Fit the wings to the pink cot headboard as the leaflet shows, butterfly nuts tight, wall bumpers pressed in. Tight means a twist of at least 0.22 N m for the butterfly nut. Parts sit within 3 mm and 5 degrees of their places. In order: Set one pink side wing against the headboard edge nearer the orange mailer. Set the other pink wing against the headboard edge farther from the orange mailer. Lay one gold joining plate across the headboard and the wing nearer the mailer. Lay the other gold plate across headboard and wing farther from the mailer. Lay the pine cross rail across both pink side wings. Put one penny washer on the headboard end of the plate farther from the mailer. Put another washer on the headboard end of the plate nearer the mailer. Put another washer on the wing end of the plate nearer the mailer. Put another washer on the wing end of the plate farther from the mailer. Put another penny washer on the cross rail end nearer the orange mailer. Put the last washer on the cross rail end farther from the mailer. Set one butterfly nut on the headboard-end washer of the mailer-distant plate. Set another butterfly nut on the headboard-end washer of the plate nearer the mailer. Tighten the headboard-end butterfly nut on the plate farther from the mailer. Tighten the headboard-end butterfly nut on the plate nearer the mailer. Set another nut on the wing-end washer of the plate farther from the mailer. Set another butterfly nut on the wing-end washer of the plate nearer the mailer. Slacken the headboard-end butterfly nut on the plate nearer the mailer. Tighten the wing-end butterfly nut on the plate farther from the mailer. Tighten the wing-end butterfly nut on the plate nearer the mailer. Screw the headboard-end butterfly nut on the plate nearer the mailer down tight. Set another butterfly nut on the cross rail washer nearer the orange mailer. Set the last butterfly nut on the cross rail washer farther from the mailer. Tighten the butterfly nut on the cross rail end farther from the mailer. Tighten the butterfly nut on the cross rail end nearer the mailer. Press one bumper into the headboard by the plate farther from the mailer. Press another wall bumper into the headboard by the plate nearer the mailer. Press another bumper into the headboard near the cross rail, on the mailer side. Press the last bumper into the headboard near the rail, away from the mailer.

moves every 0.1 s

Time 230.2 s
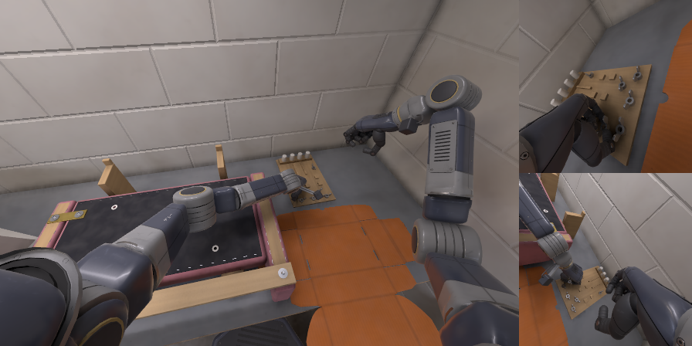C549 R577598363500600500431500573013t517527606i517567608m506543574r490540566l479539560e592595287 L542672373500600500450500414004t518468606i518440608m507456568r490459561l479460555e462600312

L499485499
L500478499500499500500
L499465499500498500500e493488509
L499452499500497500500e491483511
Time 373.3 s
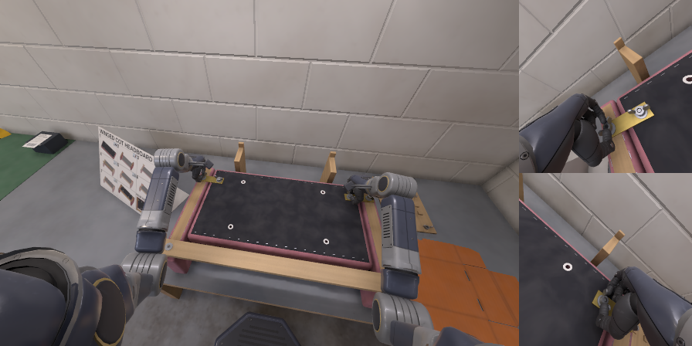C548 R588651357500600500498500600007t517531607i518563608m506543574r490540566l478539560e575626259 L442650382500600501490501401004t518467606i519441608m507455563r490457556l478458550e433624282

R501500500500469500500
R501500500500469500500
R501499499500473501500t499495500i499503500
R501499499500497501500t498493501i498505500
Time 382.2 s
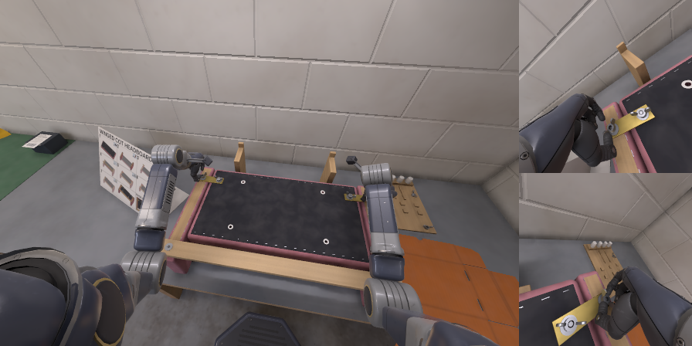C549 R605651354500600500589500546005t520533606i518562609m506545562r490543556l478542551e572624267 L442646381500600500491500400014t517474606i517434608m507456567r490459559l478459553e432624283

R501490499t498491501i499509499m500499505r500499502l501498503 L498499496t499507500i499492500m500500505r500500503l501502503
R499485499t498496500i500504499m500498507r500498506l501498505 L498500496t500503500i500496500m500501504r500500502l501501503
R494484499t498496500i500504499m500498507r500499504l500499504 L498500495t499507501i499493500r500500502
R489486500500499500500m500500506r500499503l500499502 L498500494t500503500i500497500m500500501r500500502
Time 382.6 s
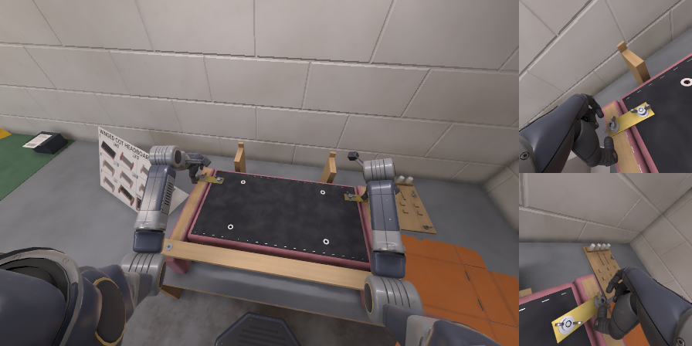C549 R604646354500600500589500546014t518526606i517568608m506543569r490541560l479540555e572623268 L441646379500600500490500400025t516481607i516425608m507457573r490459564l479461558e432624282

R480492501500498500500t499498500m500501505r500498504l500500502 L499499494t499506503i499495503r500500502l500500501
R471498502500497500500 L499499494t499503501i499497501
R467501502500497500500 L498500494t499505504i499495505r500501501
R470501502500497500500r500500502l500500502 L498499493t499504505i499495506
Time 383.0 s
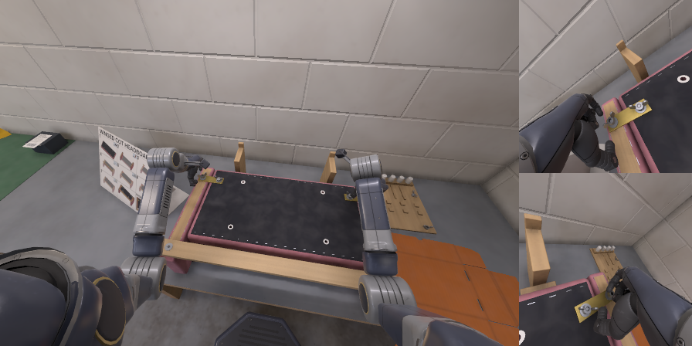C549 R594644355500600500587500549017t517524606i517570608m506544574r490539564l478539557e569623269 L441646378500600500491500400032t515486609i515421609m506456574r490459566l479461559e432625280

R482500501 L500499494t500505508i500495508
R495499500500499500500 L500500495t500503505
Rr500501501l501500501 L500499496t500505507i500496506
L501499496t500503504
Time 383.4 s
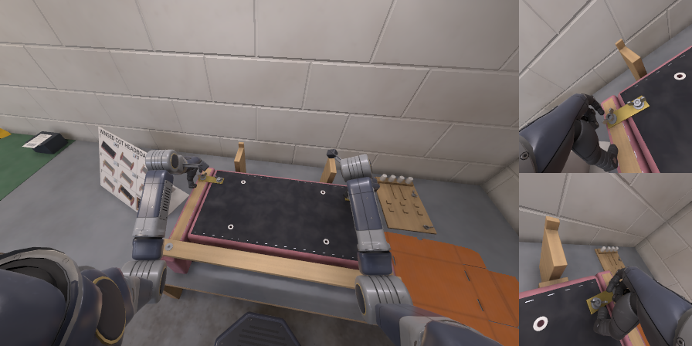C549 R588644356500600500586500551017t517524606i517570608m506544574r490540566l478539559e568623269 L440646375500600500490500400042t515492617i515414619m506456574r490460566l479461559e433626278

L500499496t500504507i500496507
hold
L500500498t500502504i500499503
L500500498
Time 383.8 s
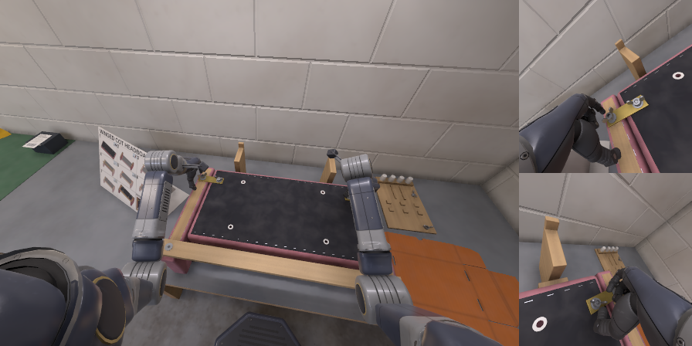C549 R588644356500600500586500551017t517524606i517570608m506544574r490540566l479539559e568623269 L440646375500600500490500400048t515496624i515410626m506456574r490460566l479461559e433626278

hold
Lt500501500
L502499499
L508500498500499499500
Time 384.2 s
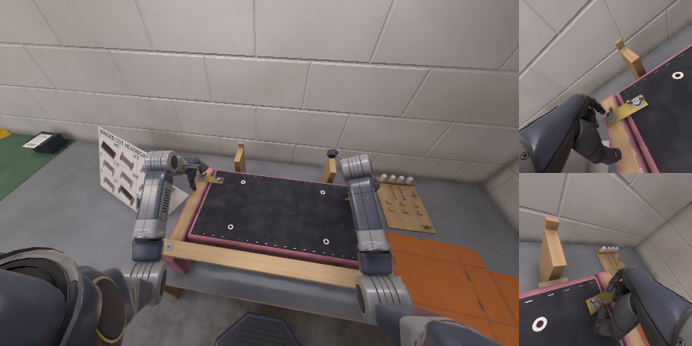C549 R588644356500600500586500551017t517524606i517570608m506544574r490540566l479539559e568623269 L441646374500600500491500400049t515497625i515410626m506456574r490460566l479461559e433626278

L514501497500498500500
L516501493500498500500
L514499489500498500500
L509499486500498500500
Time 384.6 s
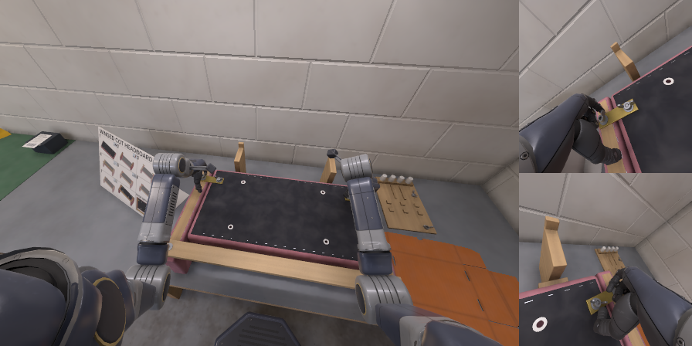C549 R588644356500600500586500551017t517524606i517570608m506544574r490540566l479539559e568623269 L446646372500600500494500400050t515497625i514407625m506456574r490460566l479461559e436628275

L505499484
L499500484500499500500i502505500
L492500486500498500500
L487500492500497500500i501506501
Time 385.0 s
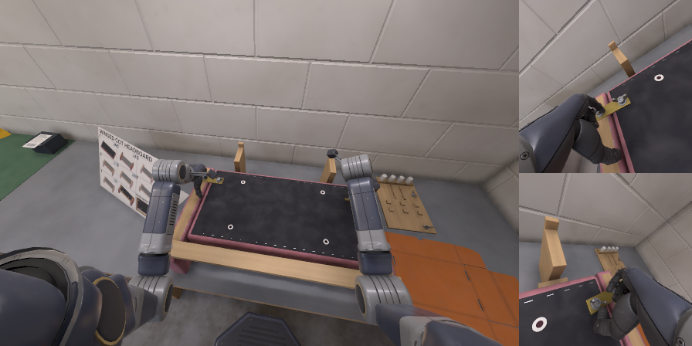C549 R588644356500600500586500551017t517524606i517570608m506544574r490540566l479539559e568623269 L446647366500600501496501400050t515497625i516408625m506456574r490460566l479461559e438630270

L484500498500497500500
L484500503
L486500508500498500500i498503500
L490499512500497500500
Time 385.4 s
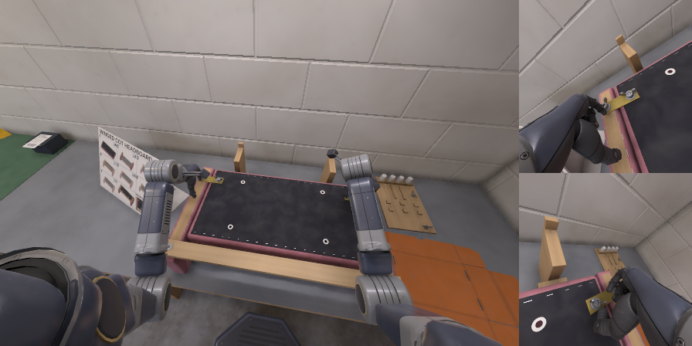C548 R588644356500600500586500551017t517524606i517570608m506544574r490540566l479539559e568623269 L441647367501600500499500400047t515497625i517413626m506456574r490460566l479461559e436629271

L495499515500497500500i497498499
L502500515500497500500
L508500513500497500500i498493499
R500500499 L515500508500498500500i499492499
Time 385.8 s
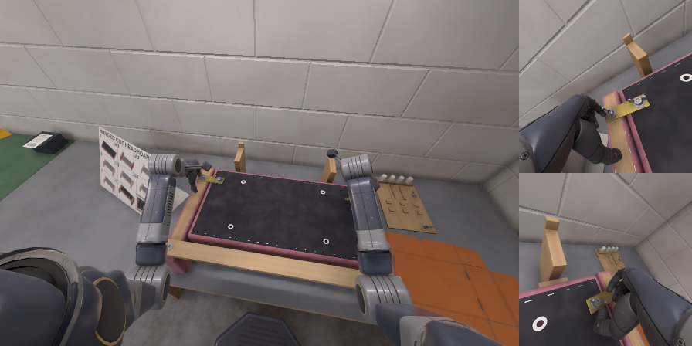C548 R588644356500600500586500551017t517524606i517570608m506544574r490540566l479539559e568623270 L441647374501600500504500400046t515497625i514415625m506456574r490460566l479461559e436627277

L519499502500498500500i500492499
L519499496i501494499
L518499491500499500500
L514499486500498500500i502500501
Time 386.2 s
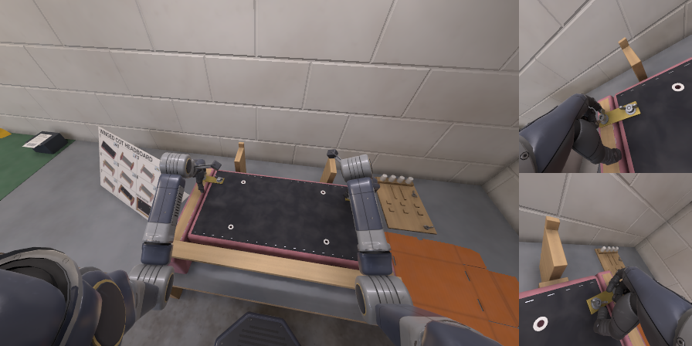C549 R588644356500600500586500551017t517524606i517570608m506544574r490540566l479539559e568623269 L447647372501600500507500400052t515497625i513405624m506456574r490460566l479461559e438628276

L509499484i503503501
L502499484500499500500i503505502
L494500486500498500500i502508502
L488500491500498500500i501509502
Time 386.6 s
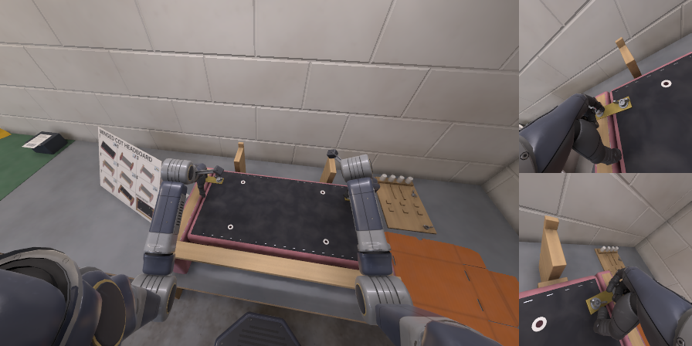C549 R588644356500600500586500551017t517524606i517570608m506544574r490540566l479539559e568624269 L448647367501600500510500400052t515497625i516403625m506456574r490460566l479461559e439630271

L485500495500498500500i500509501
L484500501500498500500i499508500
L485499507500497500500
L489499512500497500500i498502500
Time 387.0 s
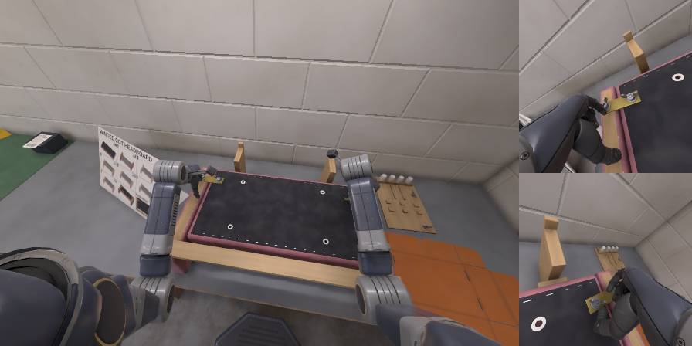C548 R588644356500600500586500551017t517524606i517570608m506544574r490540566l479539559e568624269 L442647367501600500513500401047t515497625i517415626m506456574r490460566l479461559e438630271

L494500514500497500500i497498500e492495514
L501500515500497500500e493495514
L506500514i497493499
L513500510500498500500i498492499
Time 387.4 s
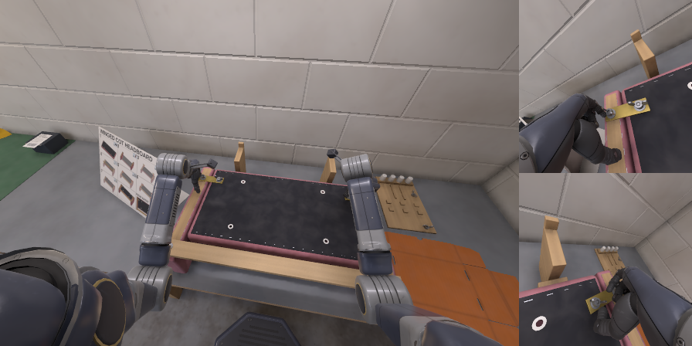C548 R588644356500600500586500551017t517524606i517570608m506544574r490540566l479539559e568623270 L442647373501600500516500401045t515497625i514417626m506456574r490460566l479461559e436627277

L518500505501498500500i500490499
L520499499501498500500i501493499
L519498493500498500500i503496500
L515498488500499500500i503499500
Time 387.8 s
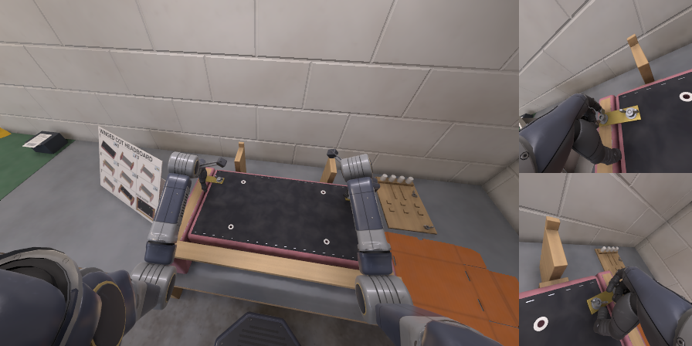C549 R588644356500600500586500551017t517524606i517570608m506544574r490540566l479539559e568623269 L448647373501600500521500402052t515497625i512405624m506456574r490460566l479461559e438628277

L510499485500499500500i503503501
L503499484500499500500i503505501
L497499486500499500500i502508502
L490500489500498500500i501509502
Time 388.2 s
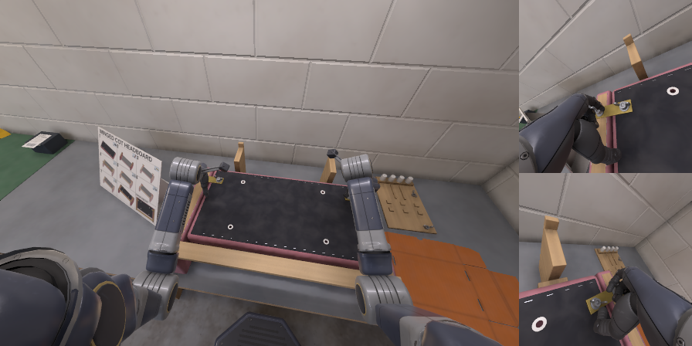C549 R588644356500600500586500551017t517524606i517570608m506544574r490540566l479539559e568623269 L449647367501600500522500403052t515497625i517403625m506456574r490460566l479461559e440630272

L485500494500497500500i499509501
L484500500i498508500
L485499505500498500500
L487499510500497500500
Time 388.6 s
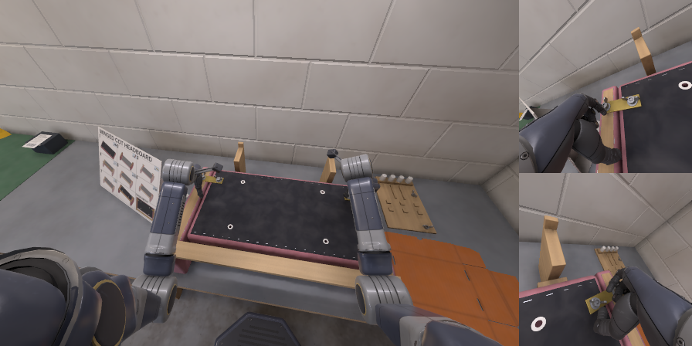C548 R588644356500600500586500551017t517524606i517570608m506544574r490540566l479539559e568623269 L444647367501600500525500403047t515497625i517415626m506456574r490460566l479461559e439630272

L492500514500497500500i498498500
L499500515500497500500i498496500
L505500514500497500500i498494500
L511500512i498492499
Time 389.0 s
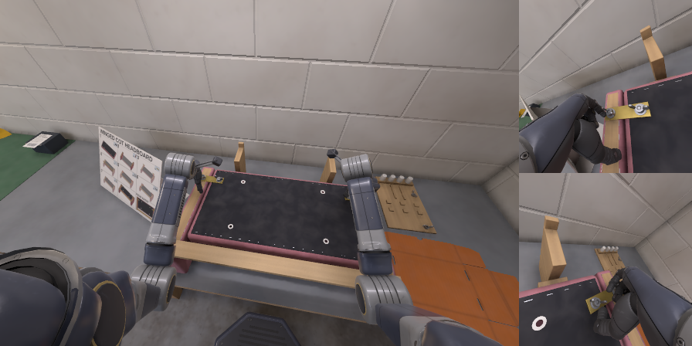C548 R588644356500600500586500551017t517524606i517570608m506544574r490540566l479539559e568623270 L443647373501600500529500404046t515497625i514417626m506456574r490460566l479461559e438628277

L517500508501498500500i500491499
L520499501501498500500i501493499
L520498495500499500500i502496500
L516498489500499500500
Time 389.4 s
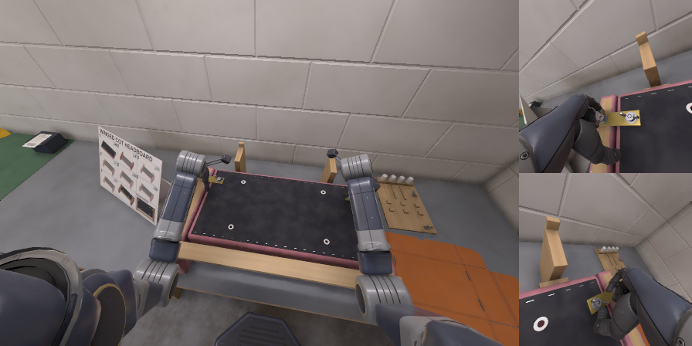C549 R588644356500600500586500551017t517524606i517570608m506544574r490540566l479539559e568623269 L449647374500600500533500405052t515497625i513405624m506456574r490460566l479461559e440627278

L511499486500499500500i503503501
L504499485500498500500i503506501
L498500485500498500500i502508501
L491500488500498500500i501509501
